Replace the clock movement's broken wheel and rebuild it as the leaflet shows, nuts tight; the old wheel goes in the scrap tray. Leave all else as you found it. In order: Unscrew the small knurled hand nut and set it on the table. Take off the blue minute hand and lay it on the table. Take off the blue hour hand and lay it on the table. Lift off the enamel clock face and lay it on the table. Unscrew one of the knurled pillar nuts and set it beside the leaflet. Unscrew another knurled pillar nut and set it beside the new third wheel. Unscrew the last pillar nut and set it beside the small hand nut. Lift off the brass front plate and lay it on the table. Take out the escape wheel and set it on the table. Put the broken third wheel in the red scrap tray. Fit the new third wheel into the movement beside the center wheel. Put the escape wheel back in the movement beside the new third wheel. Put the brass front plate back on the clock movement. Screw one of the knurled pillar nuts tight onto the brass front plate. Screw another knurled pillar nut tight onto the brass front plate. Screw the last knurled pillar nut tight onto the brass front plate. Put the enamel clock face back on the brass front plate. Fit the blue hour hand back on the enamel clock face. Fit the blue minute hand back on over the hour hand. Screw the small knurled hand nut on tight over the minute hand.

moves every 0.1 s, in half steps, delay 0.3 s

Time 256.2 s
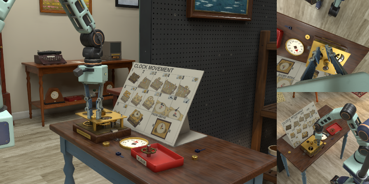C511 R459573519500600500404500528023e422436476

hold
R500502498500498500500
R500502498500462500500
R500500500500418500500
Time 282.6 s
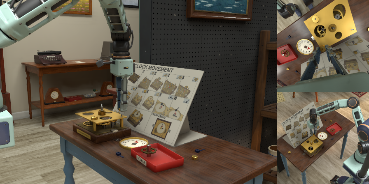C511 R484568529501600501460500592023e468461450

hold
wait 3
R500504500
R500508500
R500508500
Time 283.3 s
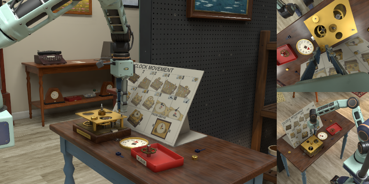C511 R484568529500600500459500591023e469462450

R500508500
R500508500
R500508500
R500508500
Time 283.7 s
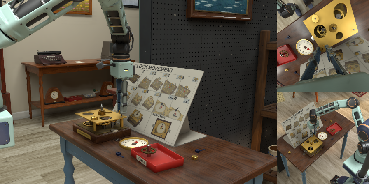C511 R484570529500600500459500591023e469462451

R500508500
R500510500
hold
hold
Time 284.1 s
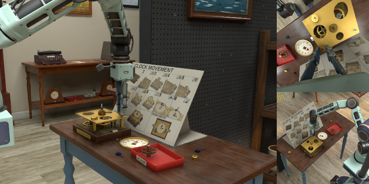C511 R484571529500600500459500591023e469463451

R502504498
R502504498500508500500
R502504498500548500500
R502504498500590500500
R502504498498606500500
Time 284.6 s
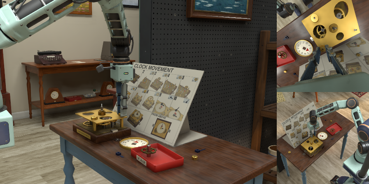C511 R484572530500600501459499591023e470463451

R500504500498610500500e478478524
R500504500500612500500
R502504500500612500500
R502504500500612500500
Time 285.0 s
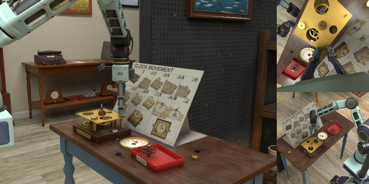C511 R484572529500600501514499599023e466459455

R502504500500614500500
R502504500500612500500
R502504500500612500500
R502504500500612500500e478492524
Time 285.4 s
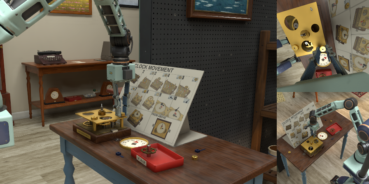C511 R484572529501600500583499555023e460454460

R502504500500614500500
R502504500500612502500
R502504500500612502500
R502504500500612500500
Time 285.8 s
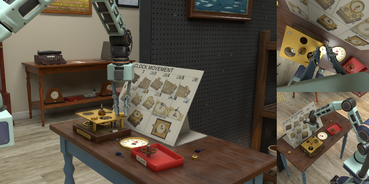C511 R484572529501600499597499475023e454451465

R502504500500612500500
R504504499500612500500
R504504499498614500500
R504504499498612500500e480498524
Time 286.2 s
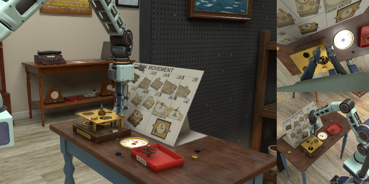C511 R484573529499600500545500411023e449448470

R504504499500612500500
R504504499500610498500
R502504500500612498500
R502504498500612500500
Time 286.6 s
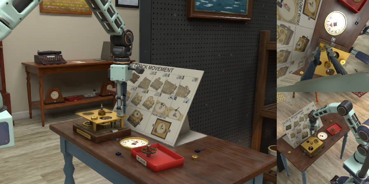C511 R484573530498600500462499407023e443447475

R502504498500612500500
R502504498498612500500
R502504498498604500500
R502504498498566500500e490504512
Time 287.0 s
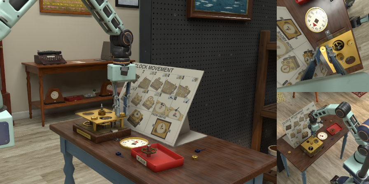C511 R484573530499600501406499466023e437446480

hold
R502504498500504500500
hold
hold
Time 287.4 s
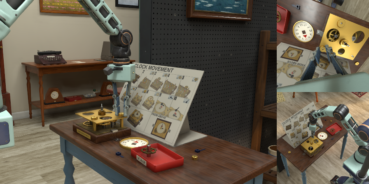C511 R484573530500600501406499534023e433447485

R500500500
hold
hold
hold
R500500500500500500510
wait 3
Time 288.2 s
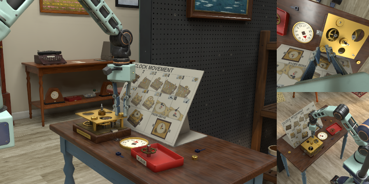C511 R484573530500600501407499536023e433447484

R500500500500496500500
R500502500500462500500
R502504500500420500500
R502502498500398498500
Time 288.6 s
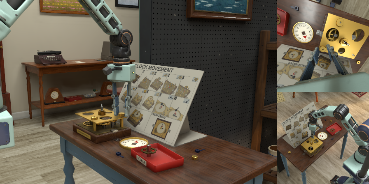C511 R484573530500600501407499536033e433447484

R500500500500388498500
R500500500500390500500
R500500500498390500500
R500500500500390500500
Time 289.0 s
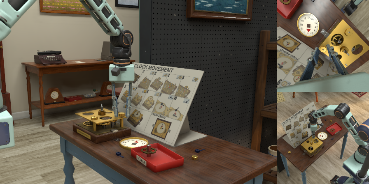C511 R484573529500600501401500485033e436447482

R500500500500390500500e530504473
R500500500500390500500
R500500500500390500500
R500500500500390500500
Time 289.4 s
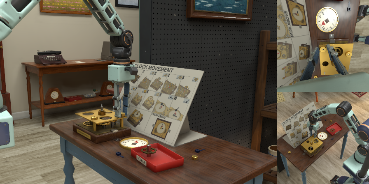C511 R484573530499600500445500416033e442447477

R500500500500388498500
R500500500500388498500
R498500500500388500500e530512473
R500500500500392500500
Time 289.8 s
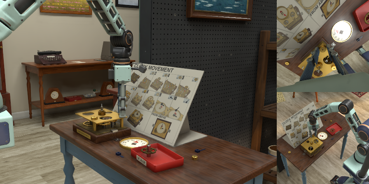C511 R484573529499600499526499404033e447448472

R502500500500390500500
R500500500498392500500
R500500500500392498500
R500500500500392500500e528518473
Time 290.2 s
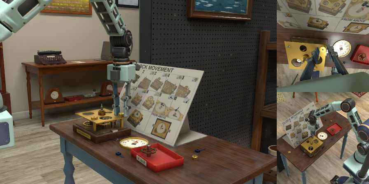C511 R484573529500600499590499457033e453450466

R500500500500390500500
R502500502500390500500
R498500500500392498500
R498500500500388498500e528524473
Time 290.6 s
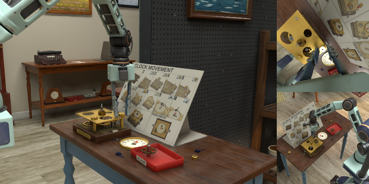C511 R484573529501600499593500538033e459454461

R500500500500388500500
R502502500500390500500
R500502500500392500486
R498500498500430500500
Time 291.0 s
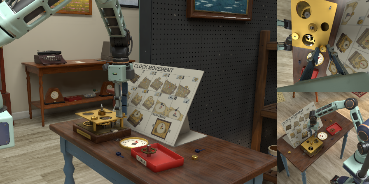C511 R484573530501600500533499595033e465458456

R500500500500472500500
hold
R500500500500504500500
R500500500500540500500
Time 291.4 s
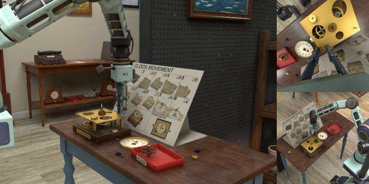C511 R484573529500600501461499592024e469463451

R500500500500584500500e484480515
R500500500500606500500
R500500500500610500500
R500500500500608502500
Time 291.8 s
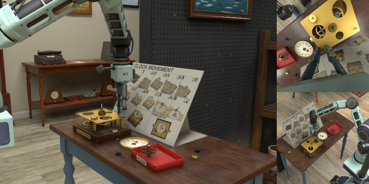C511 R484573530500600501464499593023e469463452

R500500500500610502500
R500500502500610500500e476482524
R500500502500610500500
R500500502500612500500
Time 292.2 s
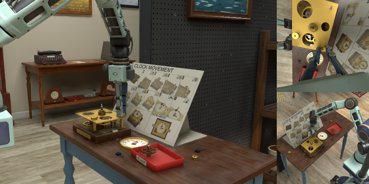C511 R484573529501600500550499586023e463457457

R500500502500612500500
R500500502500610500500
R500500502500610502500
R502500502500612502500e479492522
